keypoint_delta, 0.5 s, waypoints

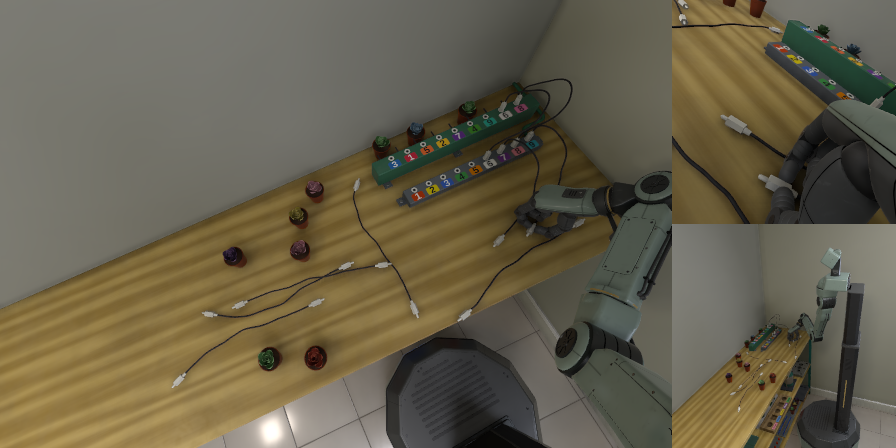R 416 840 305, -16 97 -19, -77 0 64, 0, tips 23 42 129, 25 67 131, 8 53 82, -14 50 73. Base. Camera 840, -10 92 37, 99 11 0

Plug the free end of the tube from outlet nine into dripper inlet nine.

R500501500t501509496i501491495m500501495r500502495 B500500500
